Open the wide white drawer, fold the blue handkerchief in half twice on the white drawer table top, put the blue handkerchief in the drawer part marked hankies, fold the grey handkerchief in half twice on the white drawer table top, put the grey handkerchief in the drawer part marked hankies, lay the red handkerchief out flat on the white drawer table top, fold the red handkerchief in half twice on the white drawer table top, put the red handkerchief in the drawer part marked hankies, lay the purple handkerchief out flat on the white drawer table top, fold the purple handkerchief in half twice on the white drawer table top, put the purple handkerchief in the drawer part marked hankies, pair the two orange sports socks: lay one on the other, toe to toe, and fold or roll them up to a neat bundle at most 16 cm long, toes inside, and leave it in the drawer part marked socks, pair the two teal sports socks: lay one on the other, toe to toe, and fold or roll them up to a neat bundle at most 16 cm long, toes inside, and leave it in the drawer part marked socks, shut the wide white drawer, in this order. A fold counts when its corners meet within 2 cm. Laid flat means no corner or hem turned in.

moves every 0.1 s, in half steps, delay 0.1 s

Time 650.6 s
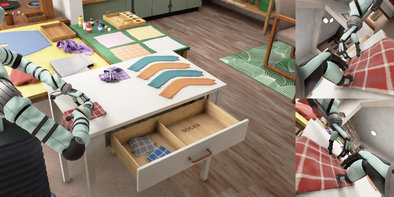C533 R430747589504588547508452588024t513521605i518558606m504558605e431705474 L420747603545588484417547529025t512479604i518443605m503442605e316705651

R523504516 L523506516
R525504517 L523506516
R525504517 L525506517
R523504516 L523506516t499505501
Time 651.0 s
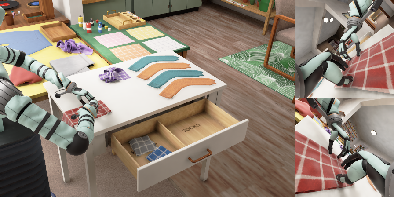C533 R435747592505588547508452588024t512521604i518558606m504558605e433703477 L425747607545588485417547529025t512479604i518443605m503442605e320703652

R523504516 L523506516
R523504516 L524506514
R520504514t499497501 L519506512
R513504509 L513506509
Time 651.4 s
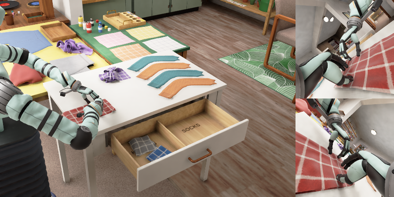C533 R441747596505588547508452588025t512520604i518558606m504558605e436700482 L431747610545588484417548529025t512479605i518443605m503442605e325700652

R504504504 L506506505t499505501
R499504502
hold
hold
hold
